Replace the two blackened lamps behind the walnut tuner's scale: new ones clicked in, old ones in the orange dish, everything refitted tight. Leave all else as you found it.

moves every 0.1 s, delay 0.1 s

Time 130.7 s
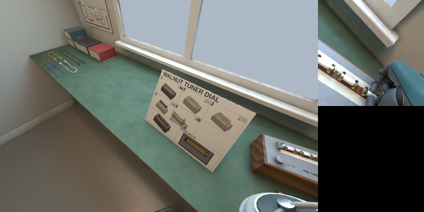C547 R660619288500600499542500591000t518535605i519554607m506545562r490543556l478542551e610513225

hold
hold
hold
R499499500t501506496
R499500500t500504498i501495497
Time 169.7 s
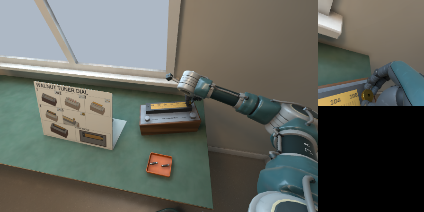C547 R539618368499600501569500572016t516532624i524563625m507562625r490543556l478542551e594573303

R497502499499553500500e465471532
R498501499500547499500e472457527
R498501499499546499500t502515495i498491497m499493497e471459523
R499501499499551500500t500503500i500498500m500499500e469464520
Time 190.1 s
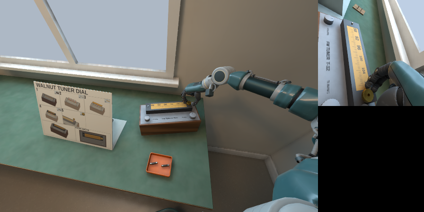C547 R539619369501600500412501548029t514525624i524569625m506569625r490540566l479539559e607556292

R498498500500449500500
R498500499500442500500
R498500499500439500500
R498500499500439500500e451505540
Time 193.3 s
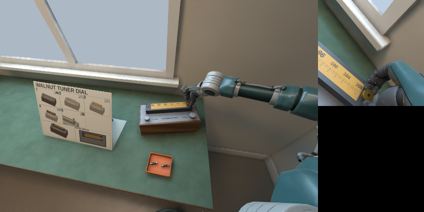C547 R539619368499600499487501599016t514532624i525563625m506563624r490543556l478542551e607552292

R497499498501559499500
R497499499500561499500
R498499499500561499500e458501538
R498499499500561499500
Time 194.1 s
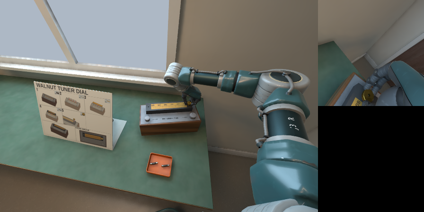C547 R539619368499600500600501506016t514532624i525563625m505562624r490543556l478542551e580555316

R499499499500523499500t500499500i500501500m501501500
R499498499500479499500t500498500i500501500m500502500
R500498497500448500500t500498500i500502500m500502500
R500498498500441500500t500495500i500504500m500504500
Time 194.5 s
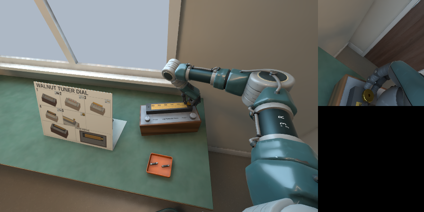C547 R539619368500600500600500493021t514529624i525566626m506565625r490543556l478542551e574556319

R500499498500440500500i499504500m500505500r500499502l500499501
R500499498500440499500m500502500r500498506l500498505
R500500498501440500500i499501500r500499504l500499504
R500499498501440500500t501499501r500497504l501499506
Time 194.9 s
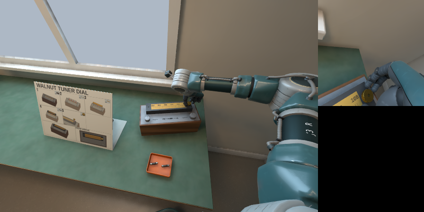C547 R539619368501600500572500569029t514525624i524570626m506569625r490541560l478540554e589554311

R501499498500441500500r500498504
R500499499500442500500l501499504
R500499500501448501500l500500502
R500499500501455501500r500500502l500500501
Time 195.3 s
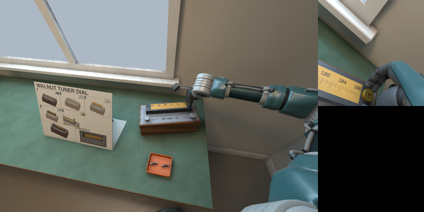C547 R539619368501600499499501600030t515524625i524570626m506569625r490539564l479539559e603554296

R500499500500460501500r500501501
R500499500500462501500r500501501
R501499500500464501500
R501499500500465500500m500501501
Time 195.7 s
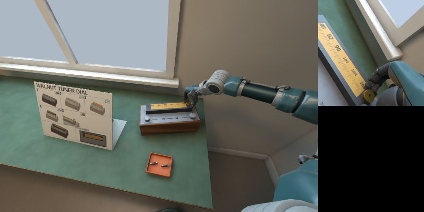C547 R539619368501600500446501584030t515524625i524570626m506569625r490540565l479539559e608555290

R500499501500464500500
R499500500500462500500
R499499500500459501500e488501518
R499499499500455501500
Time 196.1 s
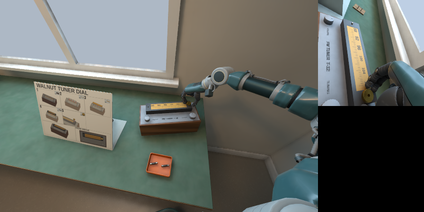C547 R539619369501600500412501548030t515524625i524570626m506570626r490540566l479539559e607556292

R499499500501449500500
R498500499500443500500
R498500499500440500500
R497500499500439500500
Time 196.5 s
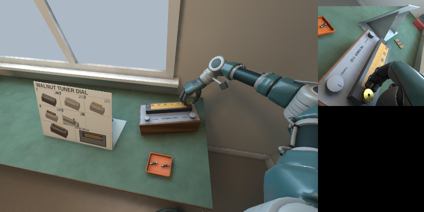C547 R539619369500600500402500478030t515524625i524570626m506570626r490540566l479539559e597557303

R498501499500439499500e447501537
R498501498500439498500
R499501498500440498500e449495528
R500502498500448498500
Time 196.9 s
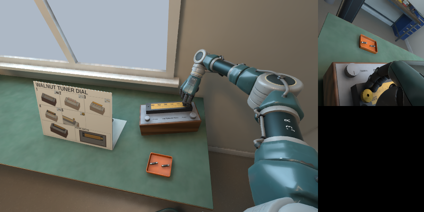C547 R539619369499600501451500413030t515524625i524570625m506570626r490540566l479539559e578558317

R500502499500469498500t499499500
hold
Rt498499500m500501500
R501502498500500499500t498498500
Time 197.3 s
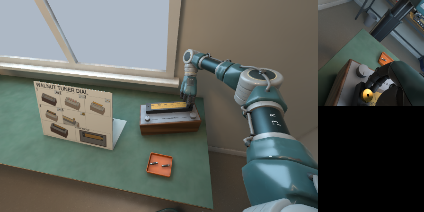C547 R539619369499600500486500401030t516525625i524570625m506569626r490540566l479539559e569557322

hold
R500501499m500500499
R500500499t499501500i500498500m500498500
Rt500505500i500495500m500495500
Ri500495500
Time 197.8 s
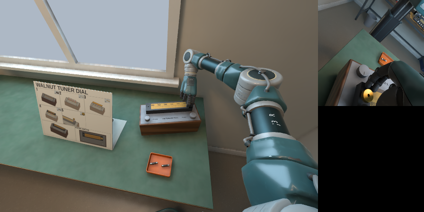C547 R539619369500600500486500401030t515525624i524569625m506569625r490540566l479539559e569557322

Rt500505500i500495500m500495500
R499500498t500505500i500499500m500495500
Rt500504500
Rt501507498i499495499m500497499
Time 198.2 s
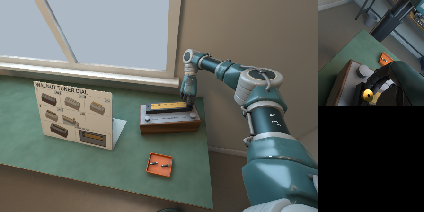C547 R539619369500600500486500401020t515529625i524565626m506564626r490540566l479539559e569557322

Rt502518494i498489497m500492496r500500497l500500498
R500500498500501500500t502523491i498486495m499489494l501500497
R500500498500518500500t502525490i498485495m499488494r500500497
R500500498501539500500r500500497l501501497
R501499498501552500500t503525489r500500497e536503483
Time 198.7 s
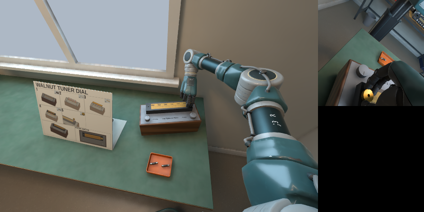C547 R539619369500600500479500402016t515532624i524563625m506562624r490540563l479539557e570557321

R500499498500556500500t504525490r500500497l500500498
R500499499500557501500r500500497l500500498e544499473
R500499498501557501500
R500499498501557501500t506525490r500501498l500501498
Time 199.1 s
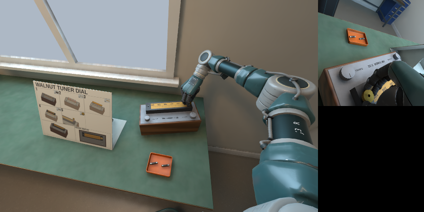C547 R539619369501600499418500442016t513532624i524562625m505562624r490540559l479540554e586558312

R500499498501557500500e540496463
R500499498501554501500
R500499498501551501500r499501499l500501499
R499499498501547501500
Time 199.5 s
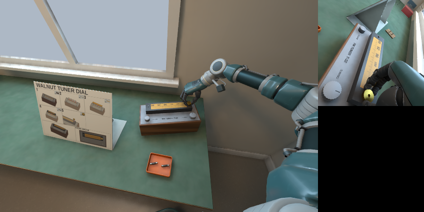C547 R539619369501600500401501515016t514532624i524563625m505562624r490541557l479541552e602556298

R499499497500542500500
R499499497500539500500r500501499
R499499497500538500500
R498499497501538499500
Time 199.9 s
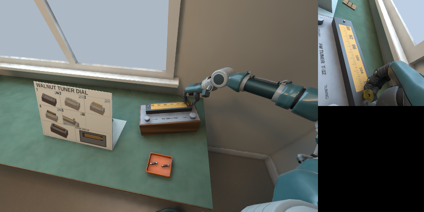C547 R539619369500600499427501568016t514532623i524563625m505562624r490542556l478542551e608554290

R499499498501538499500
R499499499501541499500
R500499500500547500500t508524491m500485494r500501500
R499499499501544500500t507522492m500486495
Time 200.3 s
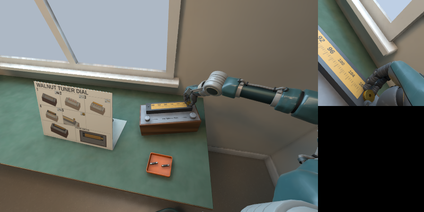C547 R539619368500600500472500596015t513533623i525562625m505564625r490542556l478542551e608554291

R500499499501528500500t506520493i497488496m500488495e490513511
Rt505522492
hold
Rt505525490i497486495m500488495
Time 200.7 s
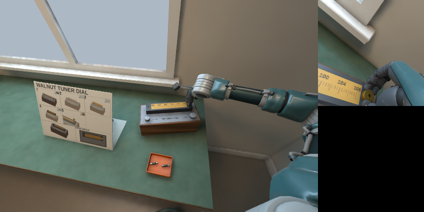C547 R539619368499600501512499599016t515532624i524562625m505562625r490543556l478542551e604558295

R499499498500501499500
R499499498499517499500
R499499498499536500500
R499499499500534500500
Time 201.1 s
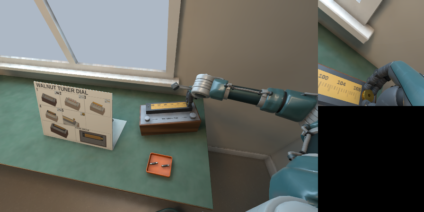C547 R539619368500600500520500598015t516532623i525563625m505563625r490543556l478542551e603558297

R499499498500518500500
R500499498
hold
hold
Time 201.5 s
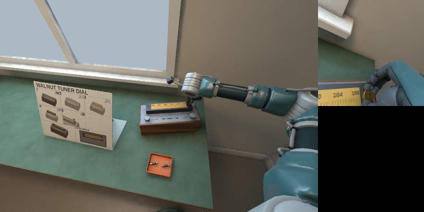C547 R539619368500600500549500587015t515532623i525562625m505563625r490543556l478542551e598560302

R499499498500521499500
R499499498500539500500e472501525
R498500499500533500500
R499499498
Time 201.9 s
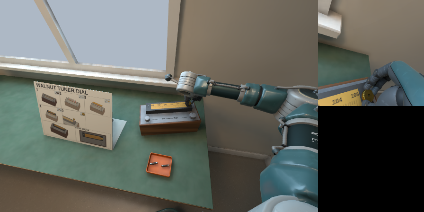C547 R539619368500600501569500572015t514532623i525562625m505563625r490543556l478542551e592560307

R500499497499503500500m500486494
hold
hold
R499499498500515500500
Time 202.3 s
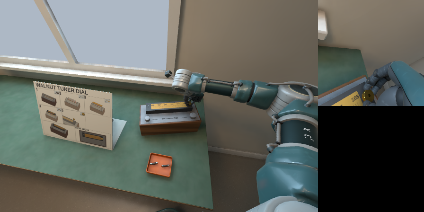C547 R539619368500600500578500563015t513533623i525562625m505564625r490543556l478542551e590560309

R499499498500528500500t509524491
R499500498500525499500
Ri496485495
hold
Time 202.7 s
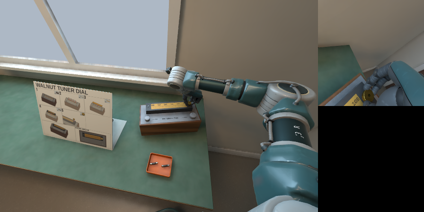C547 R539619368500600501591500541015t512533623i525562625m505563625r490543556l478542551e585562312

hold
R499500498499516501500e488497508
R499500498499529501500t511523491i496485494m500488494e480493513
R498500499499525500500
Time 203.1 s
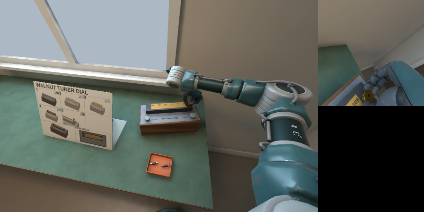C547 R539619368500600501594500534015t512532623i525563626m505562625r490543556l478542551e583561314

Ri497485494m500492496
R498499500
Rt513525490i497483493
hold
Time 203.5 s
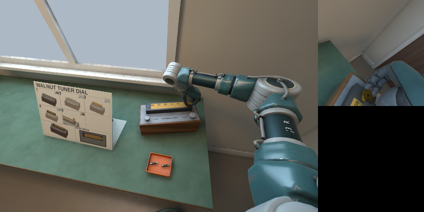C547 R539619368501600500599500512014t512532623i524564625m505560624r490543556l478542551e579560317

Rt507513496i498491497m500496498
Rt500499500i500500501m500499500
Ri500501500m500501500
Rt501498500i500501500m500501500
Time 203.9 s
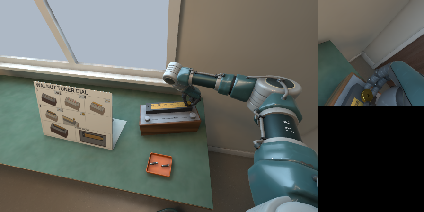C547 R539619368501600500599500512017t510531623i524565626m505562624r490543556l478542551e579560317

Rt501498500i500502499m500501499
Rt501497500i500502500m500502500
Rt502494500i500506499m500506500r500498503l500499501
Rt503495501i500504500m501508501r500497504l501497503
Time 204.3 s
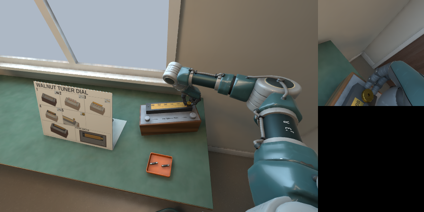C547 R539619368500600500599500512023t511528623i524568625m505565624r490543556l478542551e579560317

Ri500502500m501507501r500498506l501498505
Rt502498501m501502501
R500497498l500500502e502495499
R500492498r500500502l500500502e501490500
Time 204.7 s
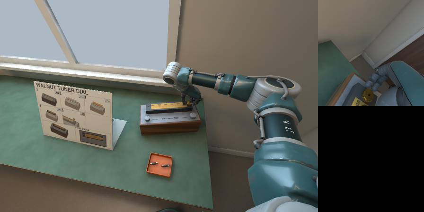C547 R539619368500600500599500512033t514523624i524571625m506572625r490540562l479539556e579560317

R502485496501498500500t500495500i500505500m500505500r500500502e505485498
R506479491501494500500t500491500i500509500m500508500r500500502l500500502
R512476484500490500500r500500502l500500502
R516477478500485500500m500504500
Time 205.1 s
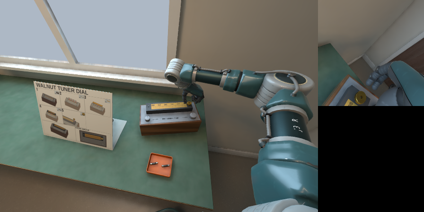C547 R541613366500600500598500517045t515517625i524577625m506577625r490540565l478539558e581555315

R519479473500482500500e533474474
R520480472500481500500e534474470
R520479472500482500500
R520481472499481499500
